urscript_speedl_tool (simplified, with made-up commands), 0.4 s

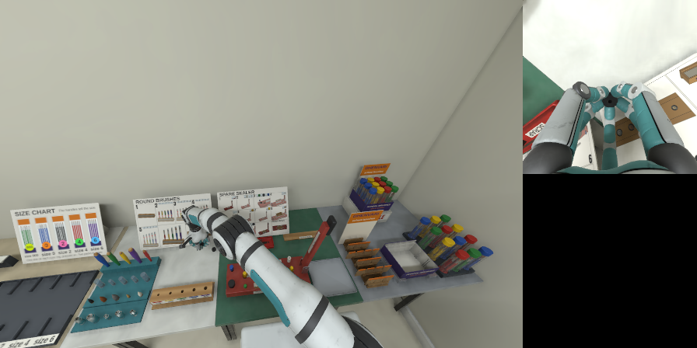R -331 897 550, 0 100 0, -11 0 99, 18, tips 0 -17 146, 16 -6 146, 10 14 146, -11 14 146, -16 -4 146. Base. Camera 957, 0 60 80, 100 0 0

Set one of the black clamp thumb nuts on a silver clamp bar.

speedl(in_tool([-0.004, 0.000, -0.020, 0.00, 0.00, -0.11]), a=5)
rq_move(250)
set_thumb([0.000, 0.000, 0.000])
set_index([0.000, 0.003, 0.000])
set_middle([0.000, 0.000, 0.000])
set_ring([0.000, 0.000, 0.000])
set_little([0.000, -0.004, 0.002])
set_base([0.000, 0.000, 0.000])
